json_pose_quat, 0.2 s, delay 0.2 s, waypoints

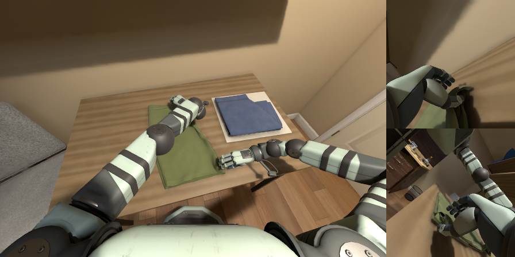R 337 -141 817, -10 56 -82, -13 81 57, 36, tips 13 15 105, 18 64 106, 4 64 105, -11 63 102. L 696 81 824, 46 28 -84, -54 -66 -52, 35, tips 13 -15 104, 18 -63 105, 3 -64 105, -10 -64 102. Base. Head 0 55. Camera 127 -3 1403, 57 0 -82, 0 -100 0
{"right": {"position": [0.337, -0.141, 0.817], "rotation": [0.028, 0.079, -0.951, -0.297], "gripper": 0.036, "thumb": [0.013, 0.015, 0.105], "index": [0.018, 0.064, 0.106], "middle": [0.004, 0.064, 0.105], "ring": [-0.011, 0.063, 0.102]}, "left": {"position": [0.696, 0.081, 0.824], "rotation": [0.224, -0.895, 0.345, -0.171], "gripper": 0.035, "thumb": [0.013, -0.015, 0.104], "index": [0.018, -0.063, 0.105], "middle": [0.003, -0.064, 0.105], "ring": [-0.010, -0.064, 0.102]}, "base": [0.000, 0.000, 0.000], "head": [0.002, 0.960]}

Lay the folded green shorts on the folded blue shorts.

{"right": {"position": [0.344, -0.166, 0.843], "rotation": [0.016, 0.053, -0.968, -0.244], "thumb": [0.012, 0.015, 0.105], "index": [0.018, 0.064, 0.105], "middle": [0.003, 0.064, 0.105], "ring": [-0.011, 0.062, 0.102]}, "left": {"position": [0.671, 0.073, 0.857], "rotation": [0.222, -0.897, 0.342, -0.172], "gripper": 0.036, "index": [0.018, -0.064, 0.105]}}
